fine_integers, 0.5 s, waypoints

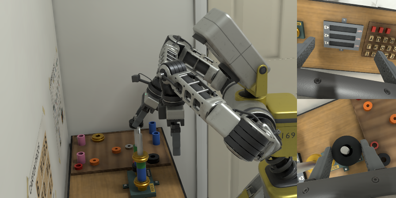R 426 -97 238, 56 -2 -83, -2 -100 0, 51. L 305 245 322, 0 0 -100, 0 100 0, 110. Base. Camera 363 1465 945, 1 -93 -37, -100 1 -5
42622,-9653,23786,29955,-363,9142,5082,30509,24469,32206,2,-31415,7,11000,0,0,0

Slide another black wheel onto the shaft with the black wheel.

42505,-9654,16028,29931,-511,9159,4084,30579,24435,32193,1,-31413,4,11000,-1,-1,-4
